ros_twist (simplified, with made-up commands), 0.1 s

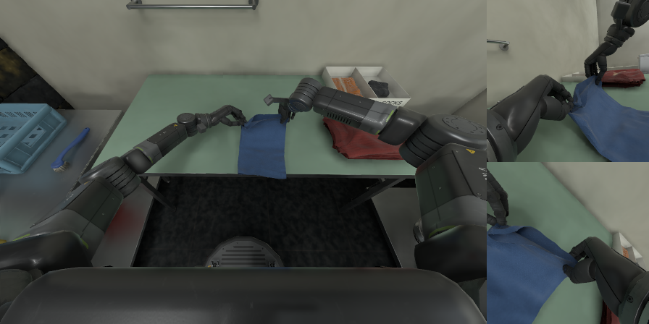R 607 -162 95, 1 -1 -100, 100 3 1, 0, tips 15 46 121, 20 58 126, 4 55 125, -13 51 122, -28 53 109. L 608 7 85, 4 -79 -62, -65 45 -62, 0, tips 16 -47 122, 21 -59 126, 4 -53 125, -13 -51 121, -27 -53 110. Base. Head 0 54. Camera 84 0 574, 55 0 -84, 0 -100 0

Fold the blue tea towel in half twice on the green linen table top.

right_twist: {linear: {x: -0.018, y: 0.000, z: 0.018}, angular: {x: 0.00, y: -0.04, z: 0.00}}
right_gripper: {position: 0.000}
right_thumb: {thumb_x: 0.000, thumb_y: 0.000, thumb_z: 0.000}
right_index: {index_x: 0.000, index_y: 0.000, index_z: 0.000}
right_middle: {middle_x: 0.000, middle_y: 0.000, middle_z: 0.000}
right_ring: {ring_x: 0.000, ring_y: 0.000, ring_z: 0.000}
right_little: {little_x: 0.000, little_y: 0.000, little_z: 0.000}
left_twist: {linear: {x: -0.014, y: 0.003, z: 0.019}, angular: {x: 0.00, y: 0.00, z: -0.04}}
left_gripper: {position: 0.000}
left_thumb: {thumb_x: 0.000, thumb_y: 0.000, thumb_z: 0.000}
left_index: {index_x: 0.000, index_y: 0.000, index_z: 0.000}
left_middle: {middle_x: 0.000, middle_y: 0.000, middle_z: 0.000}
left_ring: {ring_x: 0.000, ring_y: 0.000, ring_z: 0.000}
left_little: {little_x: 0.000, little_y: 0.000, little_z: 0.000}
cmd_vel: {linear: {x: 0.000, y: 0.000}, angular: {z: 0.00}}
head: {pan: 0.00, tilt: 0.00}
